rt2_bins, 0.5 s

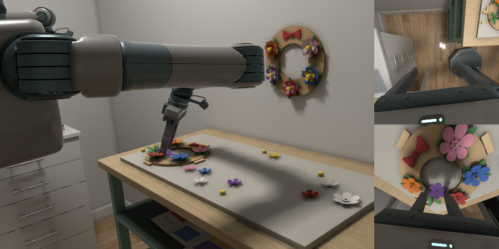R 536 64 39, -19 33 -92, -84 -55 -2, 50. L 352 475 274, 0 0 -100, 0 -100 0, 128. Base. Camera -173 -881 401, 64 73 -23, 74 -67 -9

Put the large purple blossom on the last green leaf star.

0 128 128 128 127 128 128 169 128 128 128 128 128 128 0 128 128 128
